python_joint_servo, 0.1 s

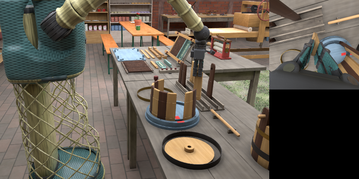R joints 128 7 7 86 -14 -43 34, 853 -234 219, 0 1 -100, -43 -90 -1, 13. Torso joints 723. Base. Camera 329 -1619 666, 10 93 -36, 99 -11 1
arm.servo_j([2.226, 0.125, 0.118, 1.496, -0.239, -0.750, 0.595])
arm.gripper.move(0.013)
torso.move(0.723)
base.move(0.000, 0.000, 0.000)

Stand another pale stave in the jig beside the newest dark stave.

arm.servo_j([2.257, 0.104, 0.027, 1.538, -0.128, -0.720, 0.818])
arm.gripper.move(0.000)
